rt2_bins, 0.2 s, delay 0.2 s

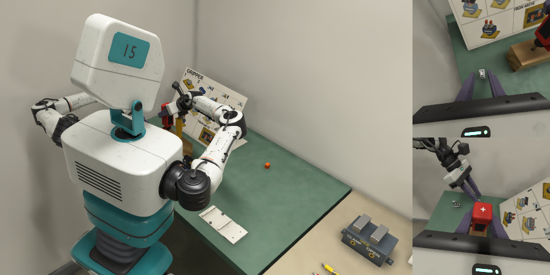R 571 241 175, 23 73 -64, 96 -30 0, 42. L 594 393 64, 53 -29 -80, -48 -88 0, 38. Base. Camera -569 -616 1068, 71 39 -59, 51 -86 4

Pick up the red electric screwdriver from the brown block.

0 129 128 156 128 128 128 192 128 128 128 128 128 128 179 128 128 128
